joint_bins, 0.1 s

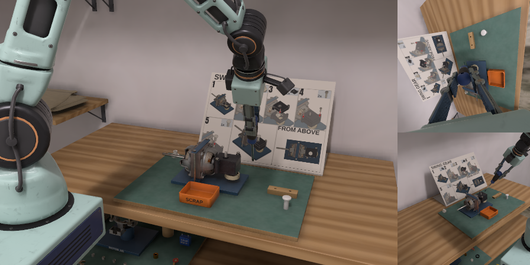R joints 55 15 4 116 50 38 1, 451 -315 235, 59 3 -81, -81 1 -59, 31. Torso joints 399. Base. Camera -453 -464 533, 90 29 -34, 30 -95 0

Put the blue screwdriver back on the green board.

134 132 127 134 150 130 140 3 128 128 128 128
